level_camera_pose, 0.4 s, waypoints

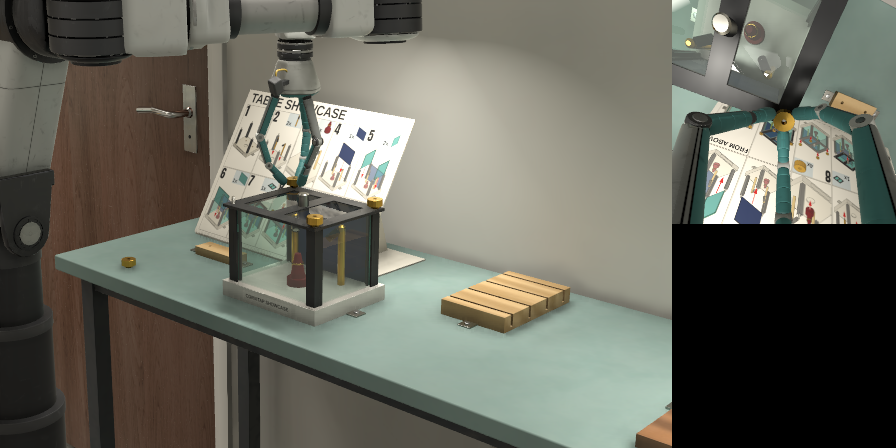R -65 464 1845, -1 100 0, -64 0 77, 22, tips 0 -18 198, 15 9 199, -15 8 199. Base. Camera 637, 0 28 96, 100 -1 0
R484616711499600500436500577022t500500500i500500500m500500500 B500500500

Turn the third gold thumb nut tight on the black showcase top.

R484616711500600500401500490028t500497500i502501500m498502500
